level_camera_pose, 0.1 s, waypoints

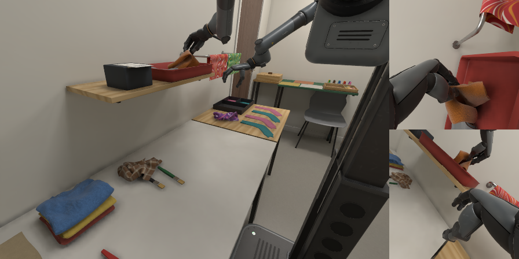R 221 193 1046, -33 94 2, -94 -33 5, 67, tips 17 5 123, 27 88 124, 6 89 124, -16 88 121. L -29 40 1016, -58 80 -13, 46 20 -86, 2, tips 14 -36 123, 24 -53 125, 6 -56 127, -13 -47 120. Base. Camera 1317, 1 43 90, 100 -2 0
R555548512467594502406467505067t500500500i500500500m500500500r500500500 L493510504442580487546520414002t500500500i500500500m500500500r500500500 B500500500

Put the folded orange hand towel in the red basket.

R555548511467594502406467505067r500499500 L495511504447583485551518416000t509458477i498526487m500518491r501504498
